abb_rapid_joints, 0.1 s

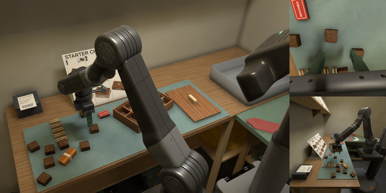R joints -24 43 82 0 56 -66, 567 154 948, 0 0 -100, -100 -1 0, 58. Torso joints 485. Base. Camera -312 363 1741, 69 -40 -60, -48 -88 2
MoveAbsJ [-24.0,42.6,81.5,-0.2,55.7,-66.4], vmax, fine, tool0;
g_MoveTo 58.0;
Set_torso [485.2];
Set_base [0.0,0.0,0.0];

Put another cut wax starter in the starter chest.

MoveAbsJ [-29.2,44.5,79.2,-0.3,56.2,-57.7], vmax, fine, tool0;
